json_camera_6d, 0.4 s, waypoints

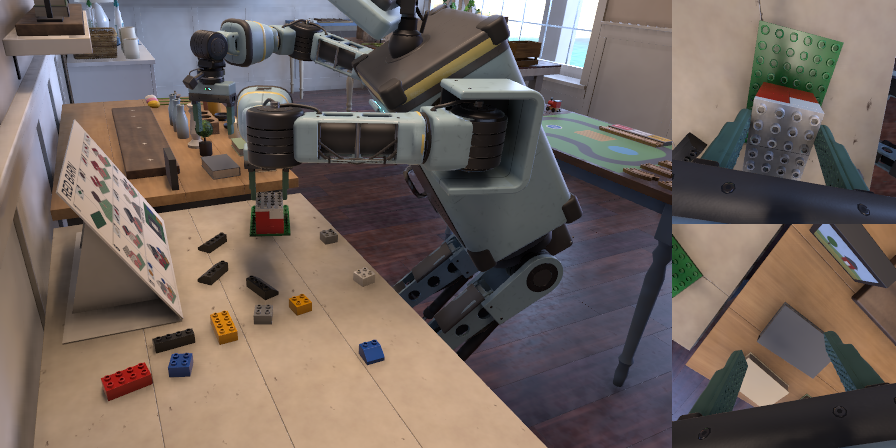R -321 -254 1367, -3 90 43, -98 -11 16, 77. L -160 -71 1239, -4 89 45, 99 -2 12, 63. Base. Camera 561, 3 -90 -44
{"right": {"position": [-0.321, -0.254, 1.367], "rotation": [-0.193, 0.421, -0.886, -0.981, -0.114, 0.160], "gripper": 0.077}, "left": {"position": [-0.160, -0.071, 1.239], "rotation": [-0.117, -0.449, 0.886, 0.992, -0.019, 0.121], "gripper": 0.063}, "base": [0.000, 0.000, 0.000]}

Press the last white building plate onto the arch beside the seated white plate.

{"right": {"position": [-0.321, -0.252, 1.368], "rotation": [-0.190, 0.421, -0.887, -0.981, -0.110, 0.158], "gripper": 0.077}, "left": {"position": [-0.160, -0.066, 1.242], "rotation": [-0.113, -0.445, 0.888, 0.993, -0.021, 0.116], "gripper": 0.053}, "base": [0.000, 0.000, 0.000]}
